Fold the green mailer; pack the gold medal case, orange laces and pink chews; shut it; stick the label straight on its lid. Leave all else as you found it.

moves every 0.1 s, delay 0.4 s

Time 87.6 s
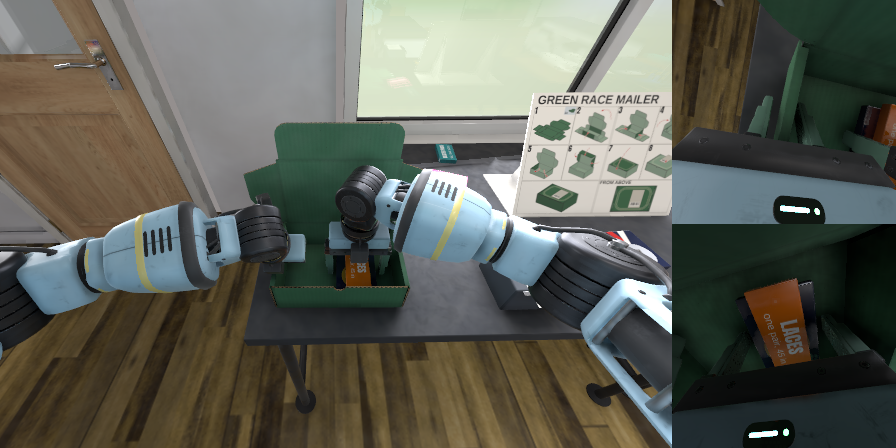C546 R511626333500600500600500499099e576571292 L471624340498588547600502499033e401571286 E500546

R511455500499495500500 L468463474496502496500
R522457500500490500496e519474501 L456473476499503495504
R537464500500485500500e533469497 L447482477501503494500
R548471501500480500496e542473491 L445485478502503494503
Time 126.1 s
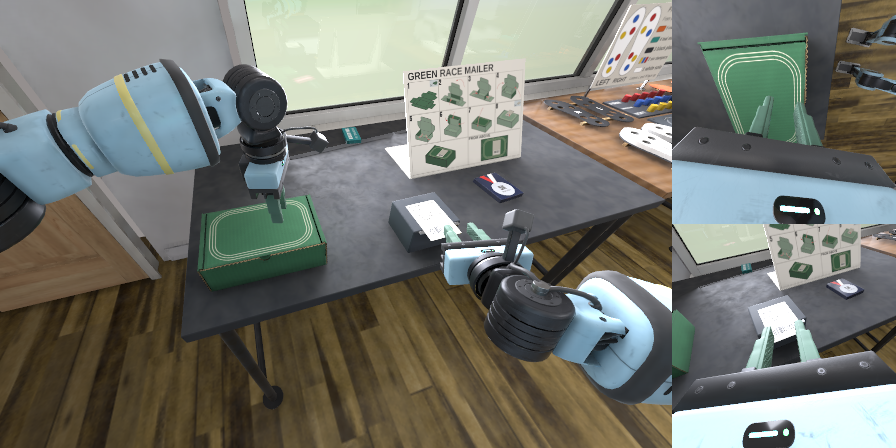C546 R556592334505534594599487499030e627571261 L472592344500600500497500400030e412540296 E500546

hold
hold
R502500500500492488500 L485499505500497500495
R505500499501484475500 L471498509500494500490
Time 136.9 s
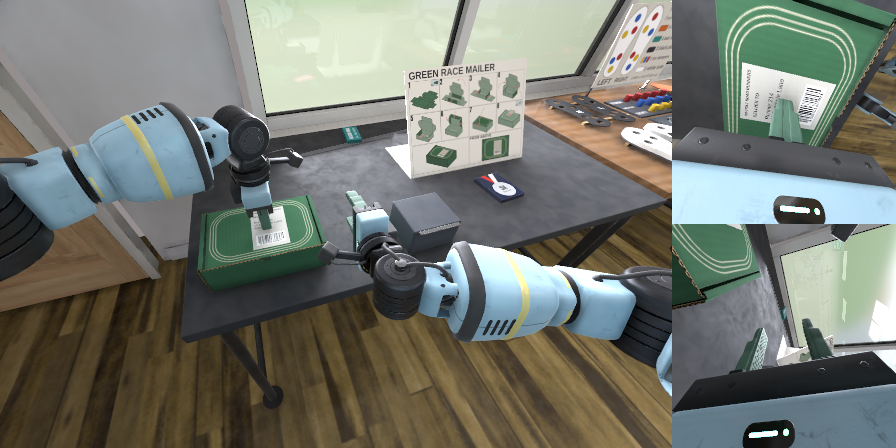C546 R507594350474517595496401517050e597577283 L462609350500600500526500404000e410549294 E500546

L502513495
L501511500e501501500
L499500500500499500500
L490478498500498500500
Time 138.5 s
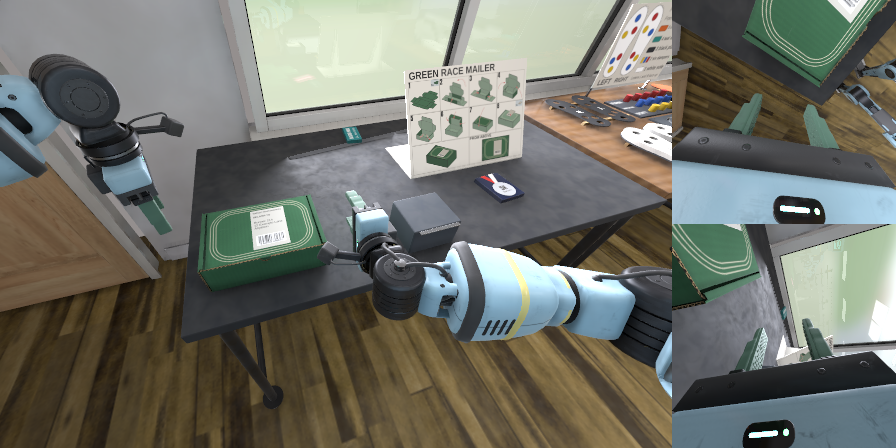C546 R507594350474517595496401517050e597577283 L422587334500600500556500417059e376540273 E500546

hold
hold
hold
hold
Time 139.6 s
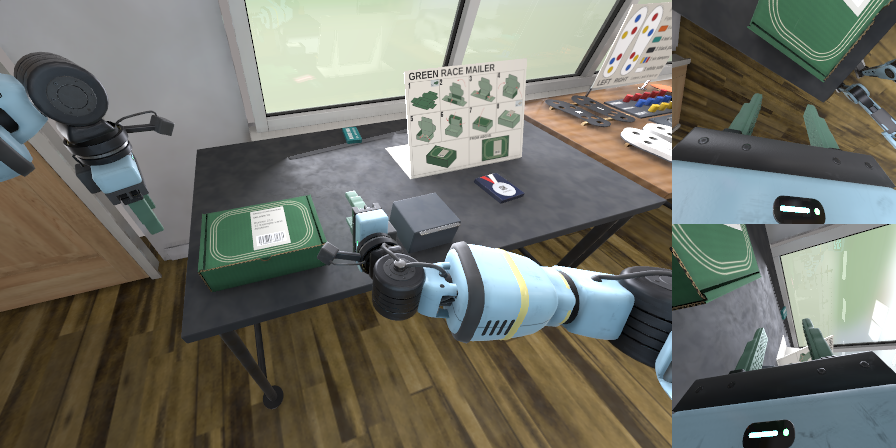C546 R507594350474517595496401517050e597577283 L419587334500600500558500418059e375539271 E500546

done
